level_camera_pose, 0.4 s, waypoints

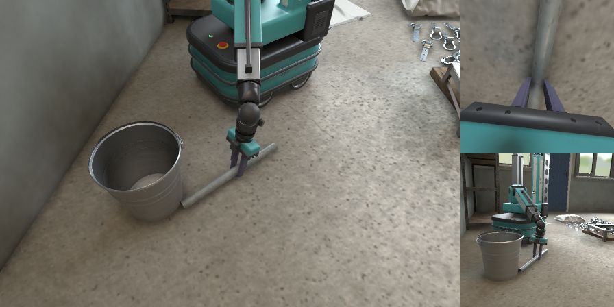R -5 910 667, -16 98 -12, 61 0 -79, 33. Camera 927, -3 77 64, 100 3 0
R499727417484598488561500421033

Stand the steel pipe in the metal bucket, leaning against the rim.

R515711409501600502561500420023
